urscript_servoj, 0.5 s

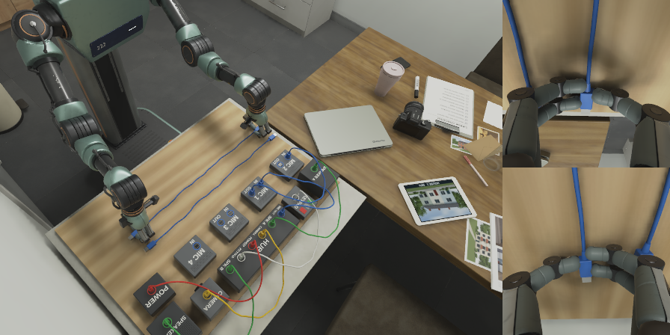R joints 49 17 58 4 -106 -10, 626 -422 10, 0 -13 -99, 100 -4 0, 7, tips 0 -15 129, 12 7 130, -12 12 130. L joints 56 -12 46 -15 -103 2, 663 146 10, 1 13 -99, -100 10 0, 7, tips 0 14 129, 12 -8 130, -12 -12 130. Torso joints 556. Base. Camera 1069 -549 1006, -27 46 -84, 79 61 8
servoj([0.8510, 0.3036, 1.0120, 0.0723, -1.8566, -0.1717]) # right
rq_move(240) # right
set_thumb([0.000, -0.015, 0.129]) # right
set_index([0.012, 0.007, 0.130]) # right
set_middle([-0.012, 0.012, 0.130]) # right
servoj([0.9772, -0.2178, 0.8018, -0.2573, -1.7896, 0.0292]) # left
rq_move(240) # left
set_thumb([0.000, 0.014, 0.129]) # left
set_index([0.012, -0.008, 0.130]) # left
set_middle([-0.012, -0.012, 0.130]) # left
set_torso([0.556])
set_base([0.000, 0.000, 0.0000])

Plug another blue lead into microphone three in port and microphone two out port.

servoj([0.8416, 0.3064, 1.1607, 0.0728, -1.9376, -0.0845]) # right
rq_move(255) # right
set_thumb([0.000, -0.003, 0.122]) # right
set_index([0.012, -0.002, 0.125]) # right
set_middle([-0.012, 0.002, 0.125]) # right
servoj([0.9648, -0.2278, 0.9419, -0.2565, -1.8721, 0.0808]) # left
rq_move(255) # left
set_thumb([0.000, 0.003, 0.122]) # left
set_index([0.012, 0.002, 0.125]) # left
set_middle([-0.012, -0.004, 0.125]) # left
set_base([0.000, 0.000, 0.0003])
